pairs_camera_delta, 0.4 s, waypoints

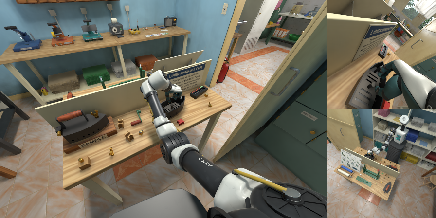R 53 -63 768, 3 68 74, 76 -49 43, 28, tips 15 25 124, 24 68 125, 6 68 125, -10 40 65, -21 39 59. Base. Head -20 43. Camera 618, 1 -70 -71

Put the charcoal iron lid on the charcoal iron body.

position x=-1 y=-16 z=-17 rotation rx=-0.2 ry=+0.0 rz=+0.0 grip=-1 thumb thumb_x=+0 thumb_y=+0 thumb_z=+0 index index_x=+0 index_y=+0 index_z=+0 middle middle_x=+0 middle_y=+0 middle_z=+0 ring ring_x=+0 ring_y=+0 ring_z=+1 little little_x=+0 little_y=+0 little_z=+0 | base forward=+0 left=+0 turn_left=+0.0
